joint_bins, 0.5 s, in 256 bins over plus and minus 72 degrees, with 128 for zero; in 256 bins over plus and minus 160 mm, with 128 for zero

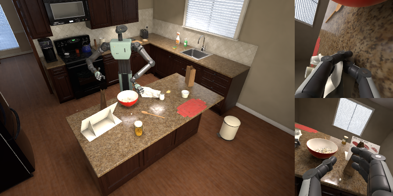R joints -2 51 -8 117 -20 2 116, 595 -204 1210, 76 64 -10, 62 -67 42, 36, tips 0 -27 145, 23 26 146, 0 26 147, -23 26 147. L joints 56 42 -100 98 -17 -87 158, 597 297 970, 68 53 -51, -16 -58 -80, 0, tips 0 -3 141, 23 11 141, 0 -17 152, -23 -21 145. Torso joints 927. Base. Camera 2543 367 2303, -81 1 -59, 1 100 0

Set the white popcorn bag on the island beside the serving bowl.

128 128 128 128 128 128 128 72 128 128 128 128 128 128 128 128 128 128 128 128 128 128 128 128 128 128 128 0 128 128 128 128 128 128 128 128 128 128 128 128 128 128 128 128
